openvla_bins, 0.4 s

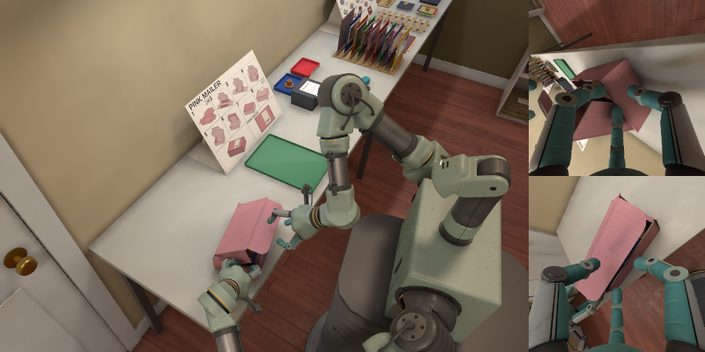R 46 150 1133, -61 27 75, 70 62 36, 56, tips 0 -36 147, 32 18 147, -31 18 147. L -60 277 1134, 20 -6 98, -20 97 11, 36, tips 0 26 147, 22 -14 147, -22 -12 146. Base. Camera 1105, 0 -66 -75

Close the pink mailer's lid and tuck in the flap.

118 132 140 132 127 131 101 128 128 128 128 128 128 128 128 128 128 128 128 128 128 128 69 128 128 128 129 129 128 128 127 127 128 128 128
